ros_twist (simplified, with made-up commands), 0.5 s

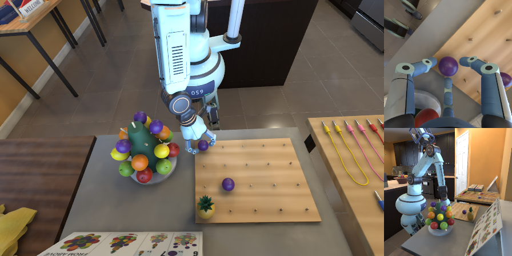R 345 -75 810, 8 26 -96, 100 3 9, 52, tips 0 -34 147, 30 17 147, -29 17 147. Base. Camera 721 -166 1426, -60 10 -80, 25 97 -7

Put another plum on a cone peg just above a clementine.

twist: {linear: {x: 0.001, y: 0.002, z: -0.009}, angular: {x: 0.00, y: 0.00, z: 0.00}}
gripper: {position: 0.043}
thumb: {thumb_x: 0.000, thumb_y: 0.012, thumb_z: 0.000}
index: {index_x: -0.008, index_y: -0.006, index_z: 0.000}
middle: {middle_x: 0.008, middle_y: -0.006, middle_z: 0.000}
cmd_vel: {linear: {x: 0.000, y: 0.000}, angular: {z: 0.000}}
